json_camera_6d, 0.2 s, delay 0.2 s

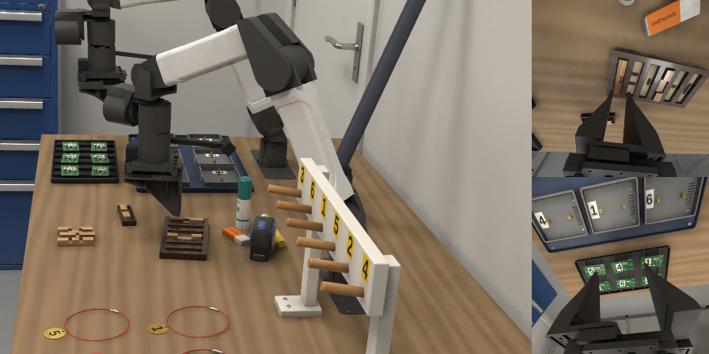R -304 -141 1891, -4 95 31, 23 32 -92, 75. L -161 55 1608, -6 94 33, 4 33 -94, 23. Camera 1442, 7 -94 -33
{"right": {"position": [-0.304, -0.141, 1.891], "rotation": [0.972, -0.032, 0.234, 0.232, 0.315, -0.920], "gripper": 0.075}, "left": {"position": [-0.161, 0.055, 1.608], "rotation": [0.997, 0.046, 0.061, 0.042, 0.332, -0.942], "gripper": 0.023}}

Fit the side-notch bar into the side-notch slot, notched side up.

{"right": {"position": [-0.304, -0.141, 1.891], "rotation": [0.972, -0.032, 0.234, 0.232, 0.315, -0.920], "gripper": 0.075}, "left": {"position": [-0.162, 0.058, 1.614], "rotation": [0.997, 0.046, 0.061, 0.042, 0.332, -0.942], "gripper": 0.023}}
